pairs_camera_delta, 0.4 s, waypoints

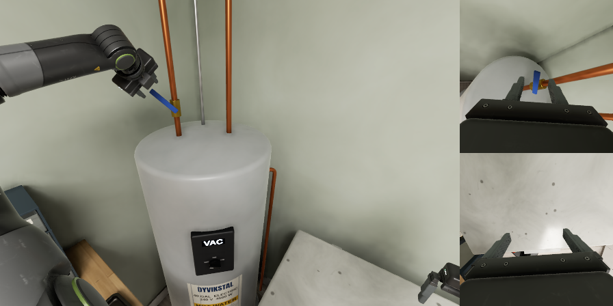R 534 380 474, 0 89 46, 81 27 -52, 110. L -255 -206 623, -8 5 100, 60 -80 9, 50. Camera 806, 0 -89 -46

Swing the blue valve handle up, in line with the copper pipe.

R: position x=+0 y=+0 z=+0 rotation rx=+0.1 ry=+0.0 rz=+0.0 | L: position x=+3 y=+7 z=+49 rotation rx=+0.3 ry=-0.2 rz=+0.2
